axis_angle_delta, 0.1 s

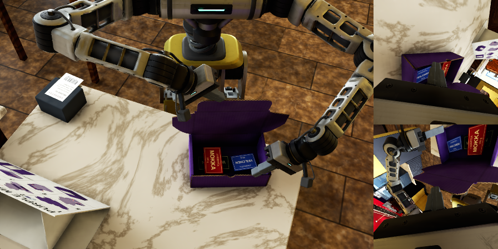R 369 12 296, -25 69 -68, -4 -71 -70, 0. L 472 131 89, 1 -67 -74, 1 -74 67, 0. Base. Camera 984 -91 987, -61 2 -80, 1 100 2

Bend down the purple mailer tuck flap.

right position: 1.3 0.0 -0.9; rotation: -0.93 0.31 0.20 0.7
left position: 0.0 0.1 -0.5; rotation: 0.80 0.60 -0.01 0.6
base: 0.0 0.0 0.0
